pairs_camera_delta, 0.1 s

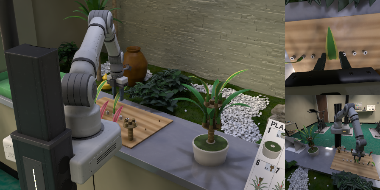R -129 12 2150, 2 91 41, 78 24 -58, 39. Base. Camera 999, -2 -91 -41

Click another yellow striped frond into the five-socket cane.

position x=+0 y=+0 z=+0 grip=-39 | base forward=+0 left=+0 turn_left=+0.0
